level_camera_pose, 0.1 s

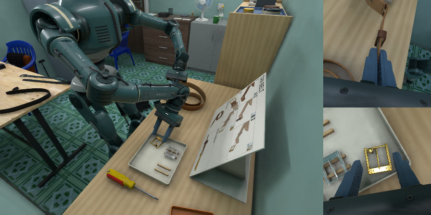R -12 530 462, -41 82 -41, -72 -1 69, 50. L 54 472 703, -26 65 -71, -94 -1 33, 3. Base. Camera 568, 0 63 78, 100 1 0
R497632365459582459428499569050 L514618426474565429406499533003 B500500500

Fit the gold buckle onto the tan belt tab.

R497635365459582459428499569050 L514618426474565429406499533000
